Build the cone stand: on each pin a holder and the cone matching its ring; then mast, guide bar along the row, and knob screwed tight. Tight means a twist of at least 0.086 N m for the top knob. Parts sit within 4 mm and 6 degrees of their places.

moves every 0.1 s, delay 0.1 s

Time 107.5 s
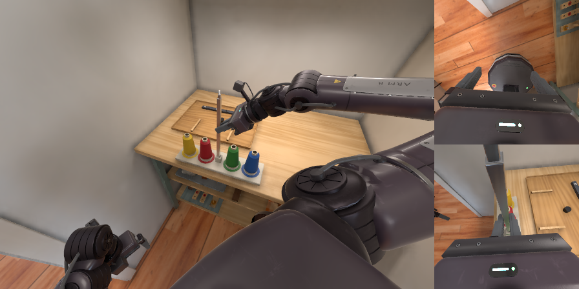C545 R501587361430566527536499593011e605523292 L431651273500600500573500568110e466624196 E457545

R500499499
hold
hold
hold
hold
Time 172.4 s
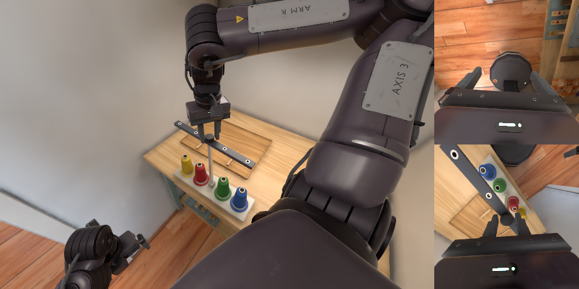C545 R495583342500600500406500466037e566502322 L432651273500600499573500568110e467624196 E457545

R500498499500455500500
R500499499500448501500
R500499498500448501500
R501499498500448500500
R500499498501447500500
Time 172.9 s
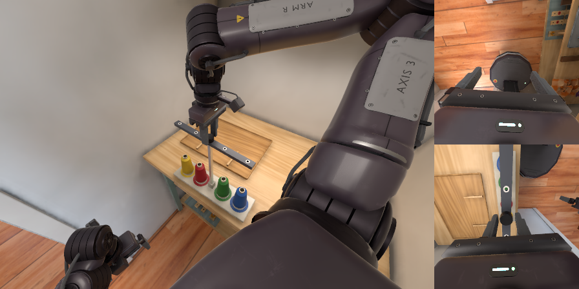C545 R495582342500600499453499412037e566499320 L432651273500600499573500568110e467624196 E457545

R500499499501447500500
R500499498500448500500
R500499498500448500500e498500501
R500499499500447501500
R500499499500447501500e498498499
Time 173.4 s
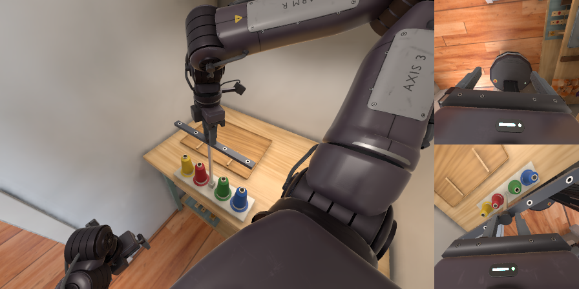C545 R495582342500600500549500413037e565496317 L432651273500600500573500568110e467624196 E457545

R500499499501448500500e498501502
R500499498501448500500
R500499498500447500500e498499500
R500499498500447500500e499503504
R500499499500448500500
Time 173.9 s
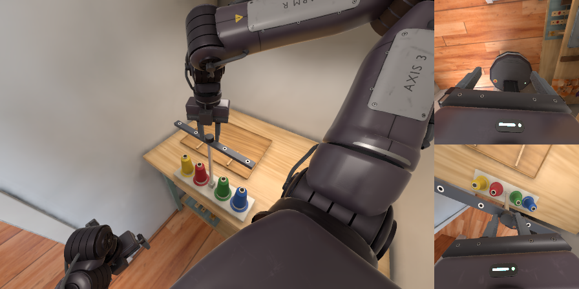C545 R495582342500600500600500495037e565496317 L432650273500600499573500568110e467624196 E457545

R500499499500448501500e498498499
R500499498500447501500e500502503
R500499498500447500500
R500499498501451500483
R500499498501470500500
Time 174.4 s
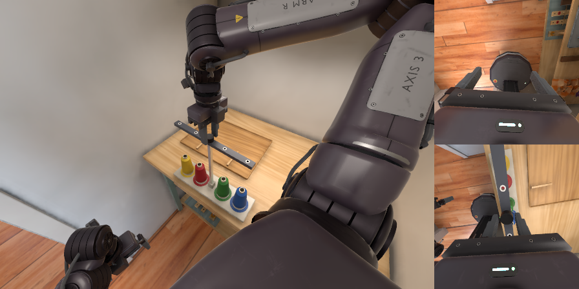C545 R495582342500600500550500587037e565495316 L432651273500600499573500568110e467624196 E457545

R500499498500490500500
hold
R500499499
hold
hold
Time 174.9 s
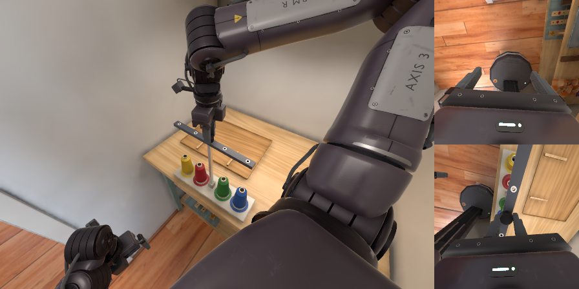C545 R495582342500600500534500594027e564494315 L432651273500600499573500568110e467624196 E457545

R500499498500500500490
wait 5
R500499498500519500500
R500499498500539500500
R500499499500545500500e502509510
R500499499500545500500
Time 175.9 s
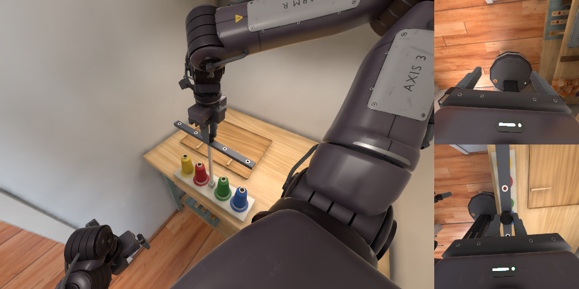C545 R495582342500600500566500575027e565496317 L432651273500600499573500568110e467624196 E457545

R500499498500546500500
R500499498500546500500
R500499498500546499500
R500499498500542499500
R501499498500526499500e498499500
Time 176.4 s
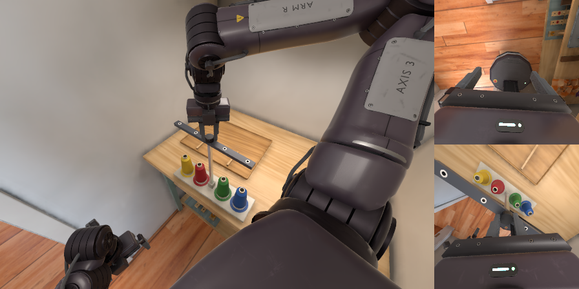C545 R495582342500600500600500498027e566500320 L432651273500600500573500568110e467624196 E457545

R501499498
hold
R500499498500500499500
hold
R501499498500502500500
R501499498500510500500
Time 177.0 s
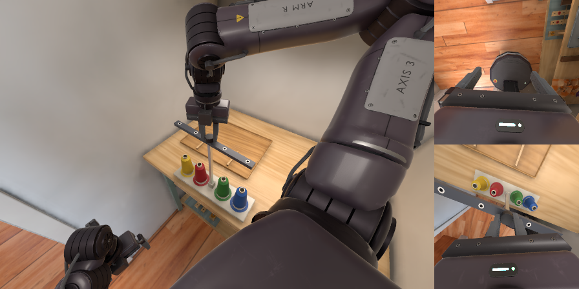C545 R495582342500600500599500483027e566500320 L432650273500600499573500568110e467624196 E457545

R501499498500518499500
R500499499500522499500
R500499498500523499500e496496499
R500499498500523499500e496493495
R501499498500523500500
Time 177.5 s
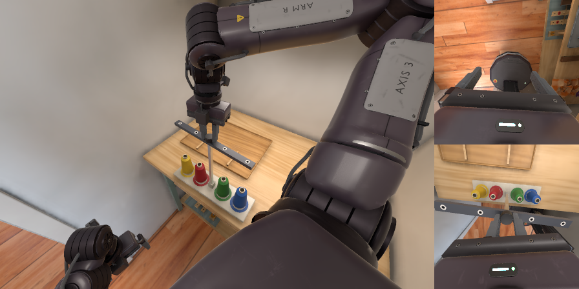C545 R495582342500600500588500453027e566500320 L432651273500600500573500568110e467624196 E457545

R501499498500523500500
R500499498499522499500
R500499499499522499500
R500499498500523500500
R501499498500523500500e498499500
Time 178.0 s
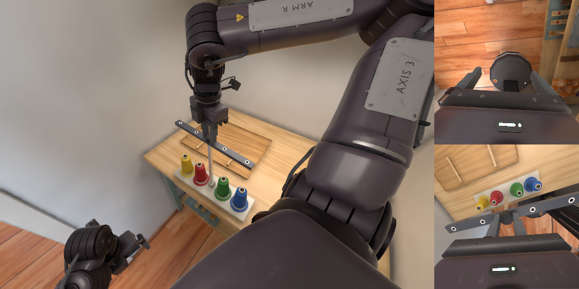C545 R495582342500600500561500421027e566500320 L432650273500600499573500568110e467624196 E457545

R501499498500523500500e496493496
R500499498500524499500
R500499498500522499500
R500499498500517500500
R500499499500493500500
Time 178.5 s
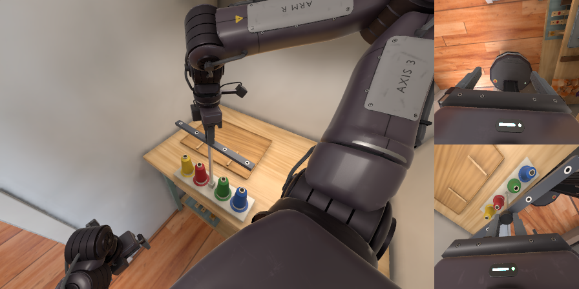C545 R495583342501600500522500403027e566499320 L432651273500600500573500568110e467624196 E457545

hold
hold
hold
hold
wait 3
R500499498500503500500
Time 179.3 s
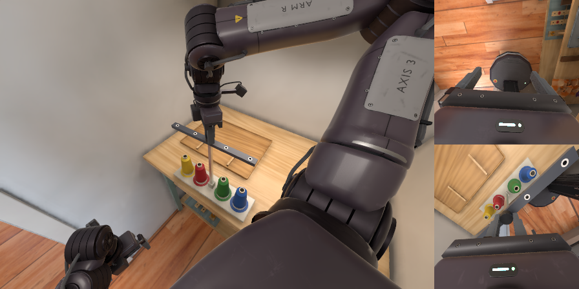C545 R495583342500600500528500404027e566499320 L432651273500600499573500568110e467624196 E457545

R500499498500505501500
hold
R500499498500501500500
hold
hold
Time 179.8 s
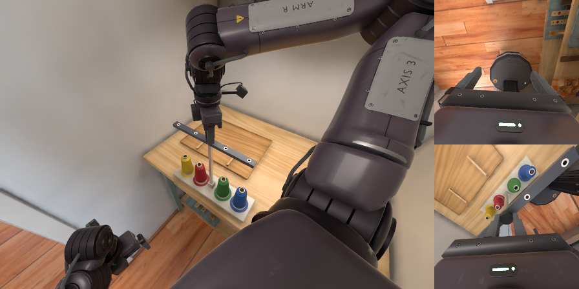C545 R495583342500600500524500403027e566499320 L432651273500600499573500568110e467624196 E457545

R500499498500500500523
hold
hold
hold
hold
hold
